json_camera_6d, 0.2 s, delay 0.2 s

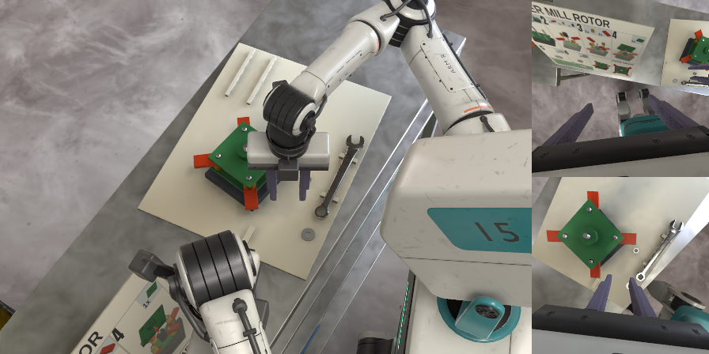R 39 27 1269, 2 48 88, 100 1 -3, 40. L -39 210 885, 3 48 87, 23 -85 47, 128. Base. Camera 1221, -3 -49 -87
{"right": {"position": [0.039, 0.027, 1.269], "rotation": [0.021, -0.877, 0.481, 1.000, 0.008, -0.029], "gripper": 0.040}, "left": {"position": [-0.039, 0.210, 0.885], "rotation": [-0.973, -0.188, 0.137, 0.231, -0.854, 0.465], "gripper": 0.128}, "base": [0.000, 0.000, 0.000]}

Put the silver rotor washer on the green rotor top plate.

{"right": {"position": [0.073, 0.085, 1.294], "rotation": [-0.106, -0.865, 0.490, 0.994, -0.103, 0.033], "gripper": 0.040}, "left": {"position": [-0.039, 0.210, 0.885], "rotation": [-0.973, -0.188, 0.136, 0.231, -0.854, 0.466], "gripper": 0.128}, "base": [0.000, 0.000, 0.000]}
